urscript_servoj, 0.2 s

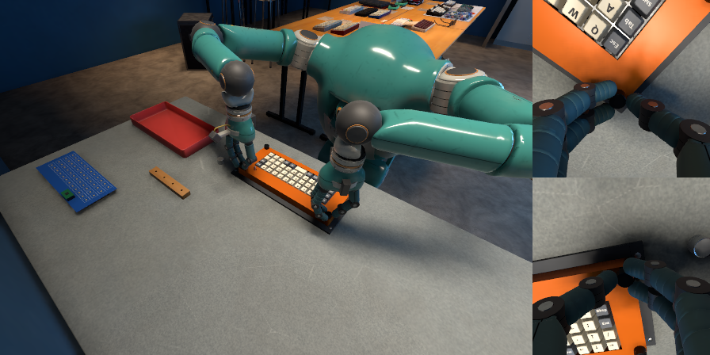R joints 123 63 -78 103 100 -90 164, 517 -133 44, 0 -1 -100, -12 -99 1, 6, tips 0 -12 146, 12 10 147, -12 13 147. L joints 120 65 -74 105 -80 91 -165, 509 140 44, 0 0 -100, -60 80 0, 9, tips 0 13 146, 12 -12 147, -12 -13 147. Torso joints 315. Base. Camera 887 257 501, -56 -46 -69, -64 76 1
servoj([2.1475, 1.0986, -1.3613, 1.7940, 1.7502, -1.5707, 2.8681]) # right
rq_move(242) # right
set_thumb([0.000, -0.012, 0.146]) # right
set_index([0.012, 0.010, 0.147]) # right
set_middle([-0.012, 0.013, 0.147]) # right
servoj([2.0986, 1.1322, -1.2995, 1.8371, -1.4027, 1.5868, -2.8824]) # left
rq_move(238) # left
set_thumb([0.000, 0.013, 0.146]) # left
set_index([0.012, -0.012, 0.147]) # left
set_middle([-0.012, -0.013, 0.147]) # left
set_torso([0.315])
set_base([0.000, 0.000, 0.0000])

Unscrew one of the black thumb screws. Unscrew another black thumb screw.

servoj([2.1453, 1.0959, -1.3567, 1.7963, 1.7480, -1.5730, 2.8210]) # right
rq_move(255) # right
set_thumb([0.000, 0.006, 0.136]) # right
set_index([0.012, -0.006, 0.139]) # right
set_middle([-0.012, -0.004, 0.140]) # right
servoj([2.0992, 1.1328, -1.3003, 1.8382, -1.4025, 1.5861, -2.8383]) # left
rq_move(255) # left
set_thumb([0.000, -0.005, 0.137]) # left
set_index([0.012, 0.000, 0.141]) # left
set_middle([-0.012, 0.002, 0.141]) # left
